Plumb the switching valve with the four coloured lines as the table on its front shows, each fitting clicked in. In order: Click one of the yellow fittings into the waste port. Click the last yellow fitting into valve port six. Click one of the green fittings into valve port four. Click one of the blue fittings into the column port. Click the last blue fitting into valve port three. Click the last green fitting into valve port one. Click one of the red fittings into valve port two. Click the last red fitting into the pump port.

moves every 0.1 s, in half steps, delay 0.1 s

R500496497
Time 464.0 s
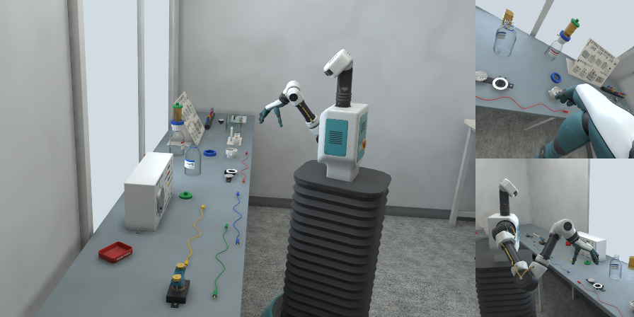C518 R555657876500600499411500545096t515488623i521606624m504606625r487607622l472604602e630667857

Rm500498500
Ri498500500m500481499r500489501l500498501
Ri496500500m500456485r500458494l502476507
Ri495500500m502446462r502437467l506446496
Rm502461457r503452448l507440467
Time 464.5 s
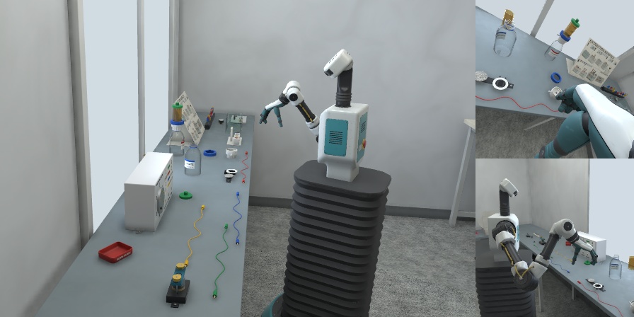C518 R555657876500600499411500545080t515488623i517606624m504559607r488560612l475574609e630667857

Ri498500500m502484471l505464455
Rl501491466
Rm500499494l500501485
Rm500500495r500500498l500501496
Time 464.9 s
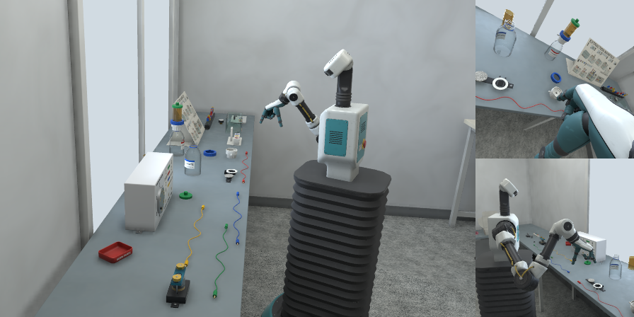C518 R555657876500600499411500545072t515488623i515605624m506543579r490540571l479538563e630667857

R498502496499502502500r500500496l500501498
R491520499496510505500r500500498
R485546504491522509500r500500498
R482566507490528510500
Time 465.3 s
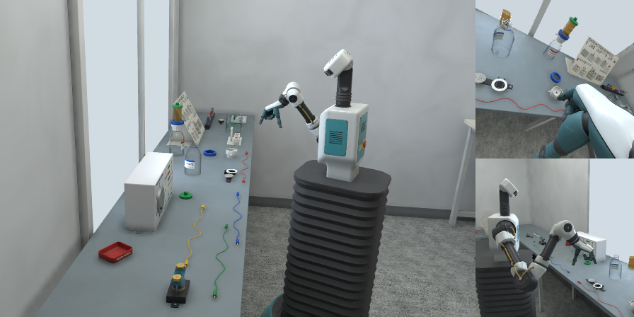C518 R554660876498600498413499549072t515488623i515606624m506543574r490540568l478539560e630668857

R486558505491526509500
R493536502494516505500r500500499
hold
hold
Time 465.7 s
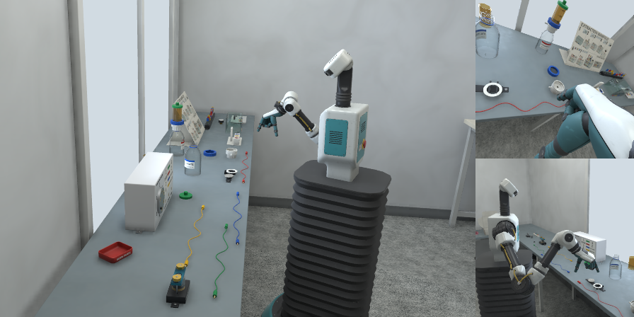C518 R551670878492599492421499562072t515488623i515606624m506543574r490540566l478539560e633676851

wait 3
R499494494
R499492494
hold
hold
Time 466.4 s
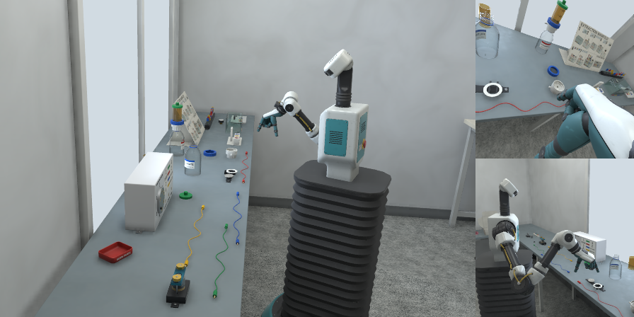C518 R552669877492599492421499561072t515488623i515606624m506543574r490540566l478539560e632676851

hold
B500501501
B500505505
B500512512
B500521520
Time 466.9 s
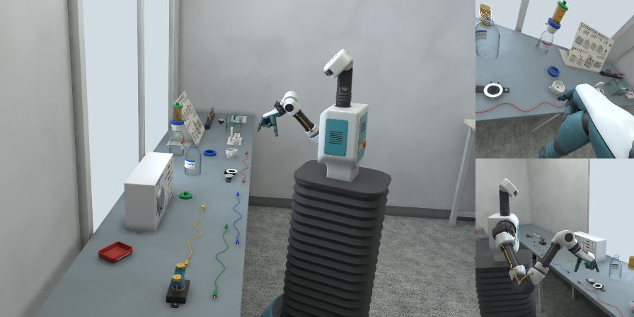C518 R551669877492599492421499561072t515488623i515606624m506543574r490540566l478539560e631676850

B500529528
B499537535
R498496493 B499543541
B499550547
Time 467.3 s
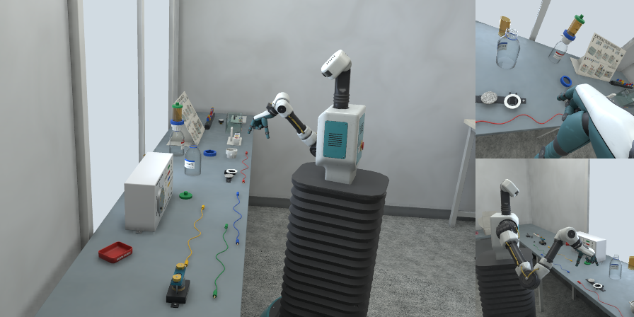C518 R533669857493599491415499553072t515488623i515606624m506543574r490540566l478539560e612676836

B498554552
B497560558
B497564562
B497569566
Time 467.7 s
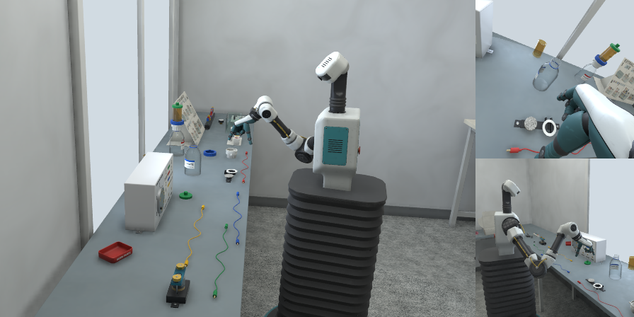C518 R507669820495599490408499539072t515488623i515606624m506543574r490540566l478539560e588676811

B497570568
B496572570
B496572570
B496572569
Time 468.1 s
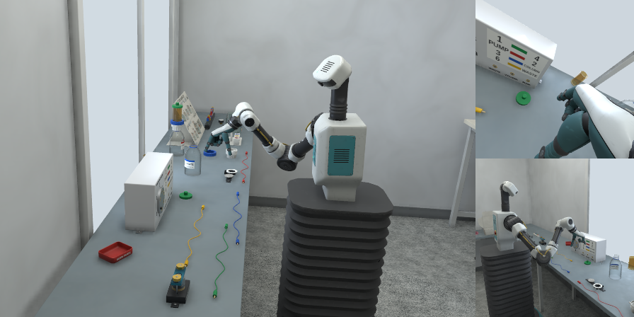C518 R483669767497599490402499520072t515488623i515606624m506543574r490540566l478539560e564676775

B496572570
B497569567
B497567565
B497564562
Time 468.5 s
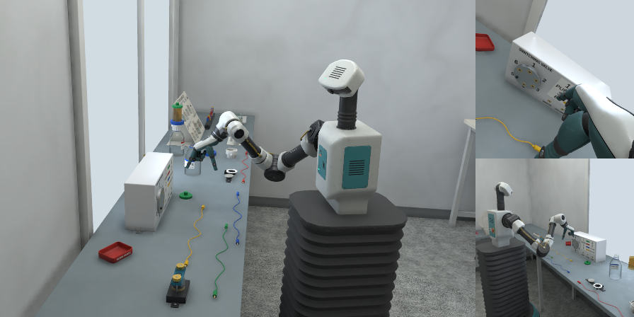C518 R470669711499599489400499500072t515488623i515606624m506543574r490540566l478539560e549675736

B497560558
B498554552
B499547546
B499540539
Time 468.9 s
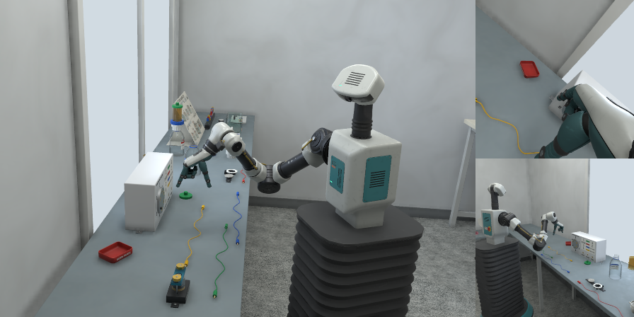C518 R468669664501599489401499483072t515488623i515606624m506543574r490540566l478539560e542675704

B499534533
B500527526
B500519518
B500511511
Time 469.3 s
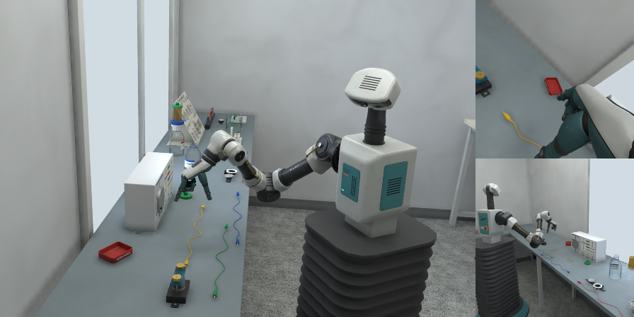C518 R471669639502599489403499474072t515488623i515606624m506543574r490540566l478539560e540675687

hold
hold
hold
hold
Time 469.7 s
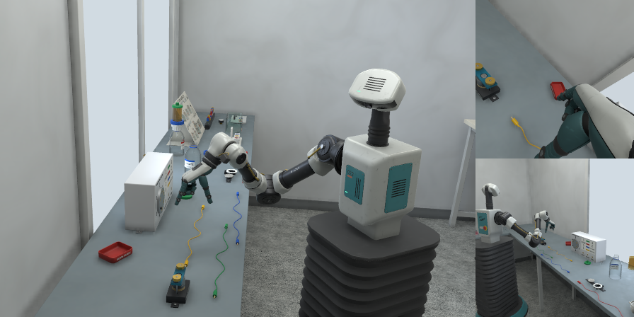C518 R471670636502599489404499473072t515488623i515606624m506543574r490540566l478539560e540675686

hold
hold
hold
hold
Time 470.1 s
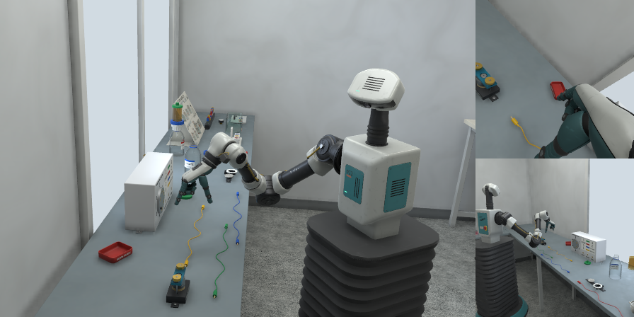C518 R471669635502599489404499473072t515488623i515606624m506543574r490540566l478539560e540676685

hold
hold
hold
R501508496497504500500t500509502i500491502
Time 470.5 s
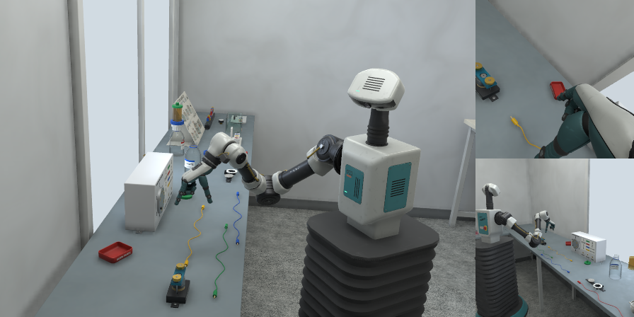C518 R471669636502599489404499473072t515488623i515606624m506543574r490540566l478539560e540676685

R498524493496508499500t500512502i500489502
R493548492493514500500t500513501i500487500
R490568490488520499500t500509497i500489493
R485590489487528498500t500509492i500489488
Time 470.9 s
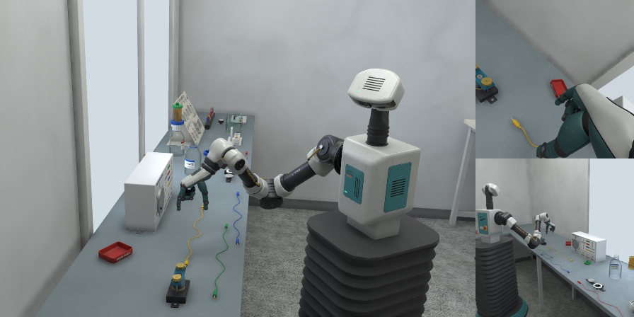C518 R470676634501599485402498480051t515501625i515591625m506543574r490540566l478539560e542679683

R484598488484530498500t500511485i501489484
R485596487484528498500t500510485i501490489
R488584489487524498500t501511490i501490495
R491560491491520499500t501511496i501491499
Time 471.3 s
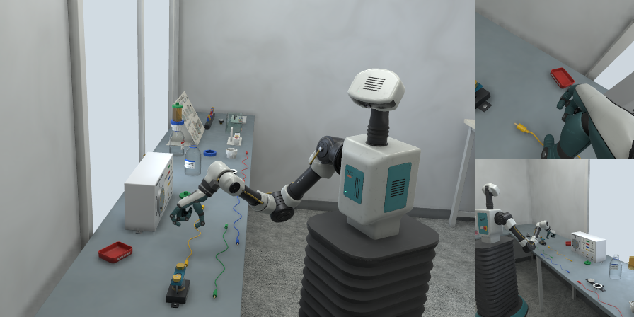C518 R466696632500597475400499499029t516515609i516575608m506543574r490540566l478539560e552689677

R495538494494514501500t501509499i500495500
R498518496t500502499i500497500
hold
R503496500500500500500t500499500
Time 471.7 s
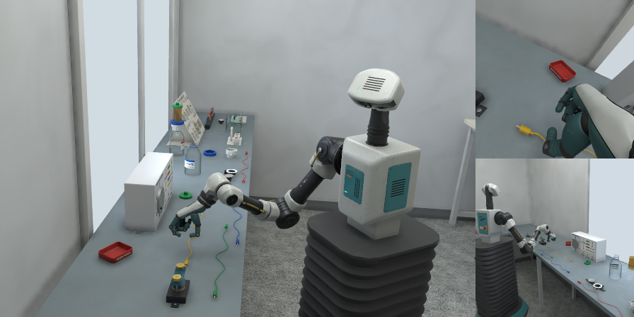C518 R465703631498596471400500507017t516524606i517568608m506543574r490540566l478539560e557693672

Rt500500499i500498499
Rt501507498i502492497m500500498r500501498l501500498
R504502495t500503499i500497499m500501500r500501500l501500499
R505510486t501507499i501495498m500500498r500500498l500500498
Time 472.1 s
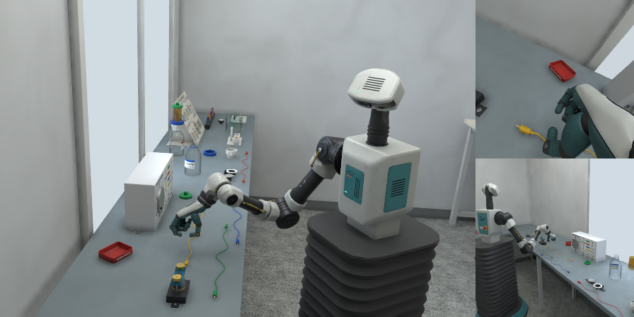C518 R465703631498596471400500507011t517528605i518563606m506543573r490541565l479539559e557693672

R506526475t500499501i499505501m500500501r500500501l500500501
R510544463
R512556457m500500502
R512558457500502500500
